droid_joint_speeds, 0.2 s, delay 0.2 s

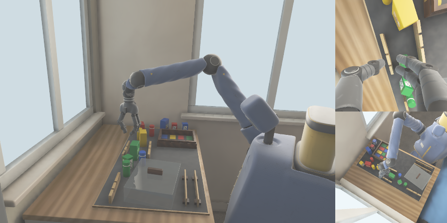R joints 143 2 -132 82 -59 58 -24, 794 62 150, 0 0 -100, -98 -18 0, 26, tips 0 -27 177, 15 22 178, -15 22 178. Torso joints 290. Base. Camera -16 1051 672, 47 -83 -30, -86 -50 4

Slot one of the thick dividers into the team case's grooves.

[-0.17, 0.09, 0.11, 0.03, -0.14, -0.23, -0.49, 0.89, 0.000, -0.010, 0.004, 0.000, 0.018, 0.004, 0.000, 0.018, 0.004, 0.004, 0.000, 0.000, 0.00]
